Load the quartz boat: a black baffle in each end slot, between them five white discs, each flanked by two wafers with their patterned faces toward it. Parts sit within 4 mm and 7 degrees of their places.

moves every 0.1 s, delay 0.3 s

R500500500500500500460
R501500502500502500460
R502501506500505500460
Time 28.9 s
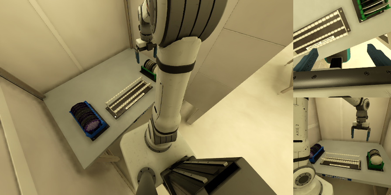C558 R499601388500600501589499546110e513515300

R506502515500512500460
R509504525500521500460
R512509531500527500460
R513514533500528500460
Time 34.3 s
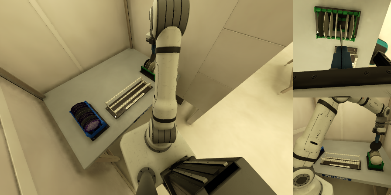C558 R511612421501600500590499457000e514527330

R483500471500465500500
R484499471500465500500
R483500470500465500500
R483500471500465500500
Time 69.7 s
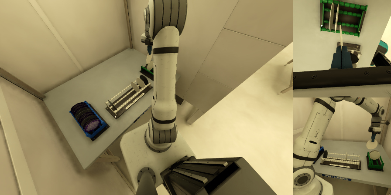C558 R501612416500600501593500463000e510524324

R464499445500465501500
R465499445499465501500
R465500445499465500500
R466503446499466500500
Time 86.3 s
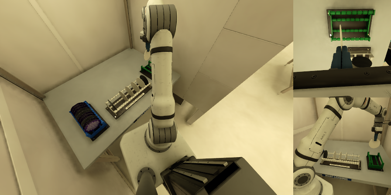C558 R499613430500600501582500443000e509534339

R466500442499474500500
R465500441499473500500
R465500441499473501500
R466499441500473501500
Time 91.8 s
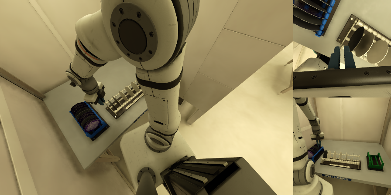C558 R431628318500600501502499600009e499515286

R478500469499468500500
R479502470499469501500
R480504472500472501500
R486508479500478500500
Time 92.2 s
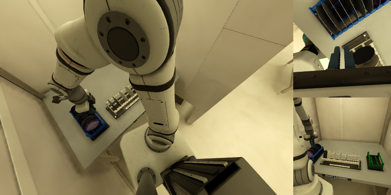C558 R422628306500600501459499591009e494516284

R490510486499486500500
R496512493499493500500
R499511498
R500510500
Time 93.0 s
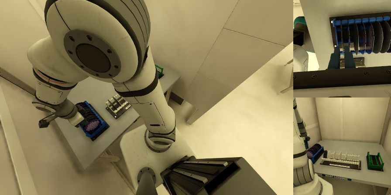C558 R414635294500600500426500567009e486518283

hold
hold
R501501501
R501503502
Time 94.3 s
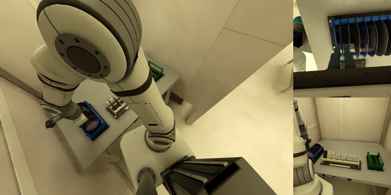C558 R415641295500600500426500568009e482519284

R500506500
hold
R500501500
hold
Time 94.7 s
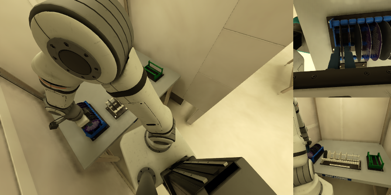C558 R415645295500600500426500568009e479520285

hold
R500500500500500501491
hold
hold
R500499500
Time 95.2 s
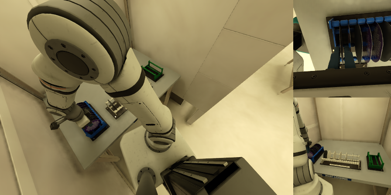C558 R415645295500600500426500568009e479520285

hold
hold
R500499500
R500493500
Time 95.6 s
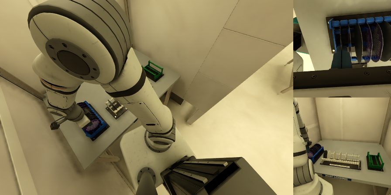C558 R415645295499600500426499568000e480520285

R500484500
R500466500
R500451500
R500443500
R502447502500501499500
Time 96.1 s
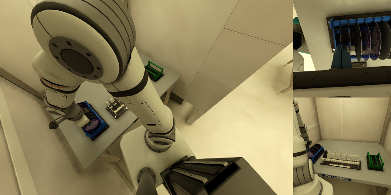C558 R415641295499600500426499568000e484518284

R508457509500505499500
R516468520500510500500
R528480534500517500500
R537489545500522500500
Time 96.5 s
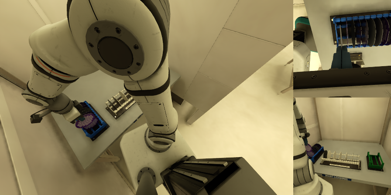C558 R415619296499600501427499568000e497515282

R542496552500525499500
R544499554500526499500
R544500554500527499500
R545501555501527500500
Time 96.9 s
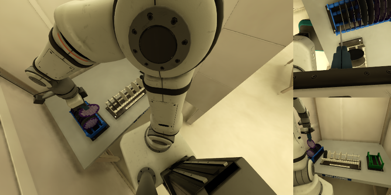C558 R427612311499600500446499584000e508514282

R545501555501527500500
R545501555501527499500
R544500555501527499500
R544501555501527499500
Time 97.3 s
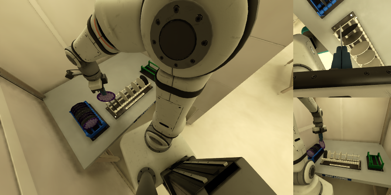C558 R446611333499600500481500598000e513513281

R544501555500527499500
R544501556500527499500
R545501556501527499500
R545503555501526499500
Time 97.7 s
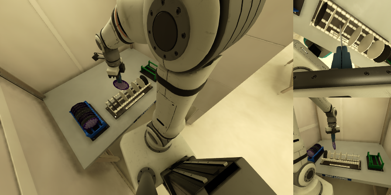C558 R464611355499600500519500598000e511514286

R541511550501524499500
R535522544501521499500
R523535530501514499500
R512543516500508499500
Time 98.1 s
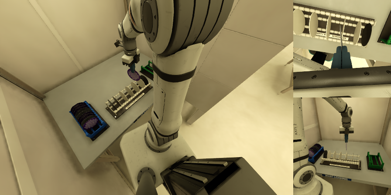C558 R482612376499600500553500585000e510515298

R504546506
R501543502
R501534500501500500500
R500525499
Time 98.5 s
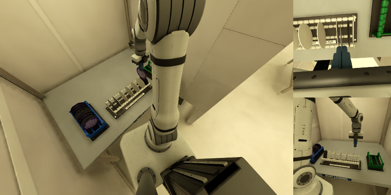C558 R490626387500600500568500574000e508519311

R500514499
R500507500
hold
hold
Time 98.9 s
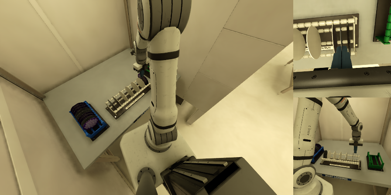C558 R490639387500600501568499574000e507521317

hold
R500501500
R500504500500499500500
R500506500
R500506500500499500500
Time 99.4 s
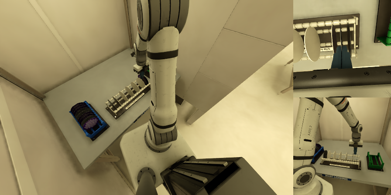C558 R490640387500600501568499574000e507521318

R500506499
R500506499
R500506500
R500506500
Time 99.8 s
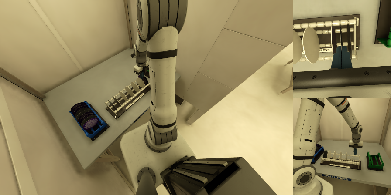C558 R490643387500600501567499574000e506522319

R500505500
hold
hold
hold
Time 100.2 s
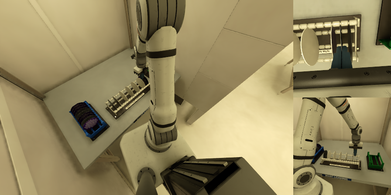C558 R490645387500600501567499574000e506523321

R501500500500500500510
R501500500500500500509
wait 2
R499496500
R499489500
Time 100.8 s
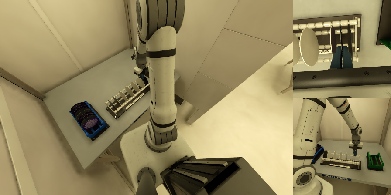C558 R490645387500600501567499574008e506523321

R499479499500499500500
R499469498
R493466491500495500500
R483469481500490500500
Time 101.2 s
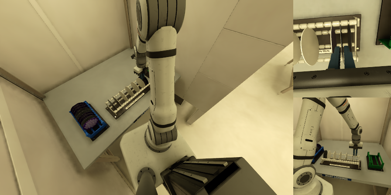C558 R490643387500600501567499574008e507522318

R472478468500484500500
R463487459500480500500
R459495453500477500500
R457499452499476500500
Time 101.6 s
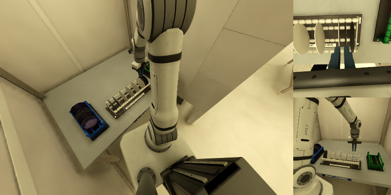C558 R486630382500600501559499580008e507517306

R457500452499475501500
R457500452499475501500
R458500451500475501500
R457500451500475500500
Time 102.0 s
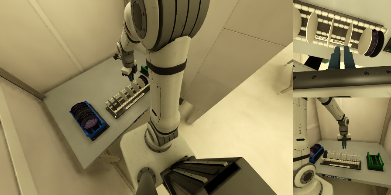C558 R469628363501600501531499595008e506515296

R457501452499475500500
R457501452499476500500
R457501452499476501500
R457500451499476501500
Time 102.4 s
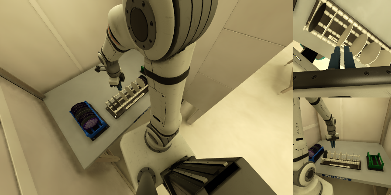C558 R451628344500600502496498600008e504514290

R457500452499475500500
R456500452499475500500
R457503452499476501500
R458506453499477501500
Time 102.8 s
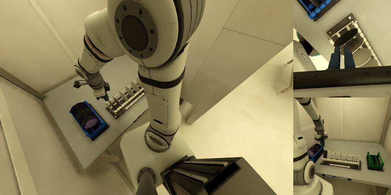C558 R434628324500600501463499593008e499515287

R464513460500480501500
R473521471500485500500
R484528484499491500500
R493530494
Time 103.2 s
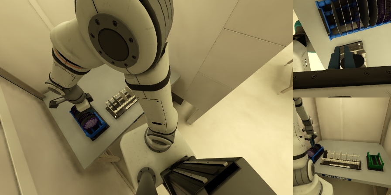C558 R417629305500600501434499575008e489517285

R498527499
R500521499500500501500
R500514500
R500508500
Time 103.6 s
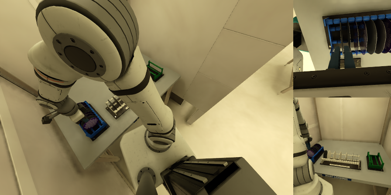C558 R411640299500600500426500568008e480520286

hold
hold
hold
R500500500500500500492
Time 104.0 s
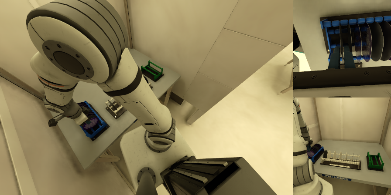C558 R411645299499600501426499568008e477521286

hold
hold
hold
hold
hold
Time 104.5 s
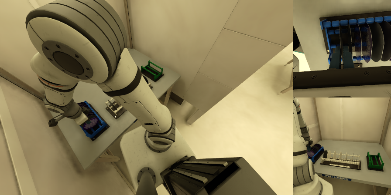C558 R411645299499600501426499568000e477521286

R501496500
R501489500
R500475500
R499458500
R499446500
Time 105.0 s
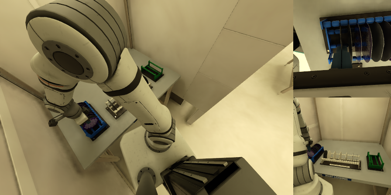C558 R411644299499600501426499568000e478521286

R501444500
R505451505500503500500
R512462513500508500500
R522474526500515499500
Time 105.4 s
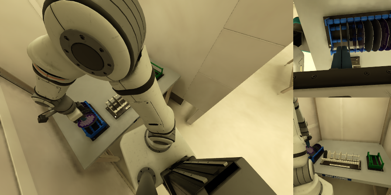C558 R411627299499600501426499568000e490517284

R534485539500522499500
R541493548500527500500
R545497551500530500500
R546499552500531500500
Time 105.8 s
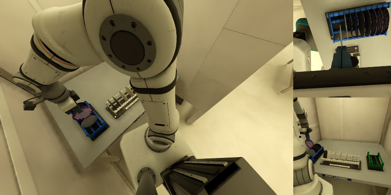C558 R418613306499600501437499578000e501514284

R546501552500531499500
R547501552500530499500
R546501552501530499500
R546501553501531499500
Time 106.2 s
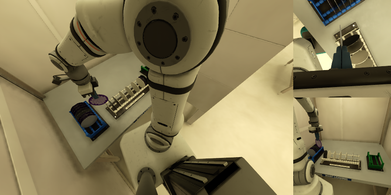C558 R436611327499600500474500597000e510513283

R546501553501531499500
R546501553501531499500
R546501553501530499500
R544507551500529499500
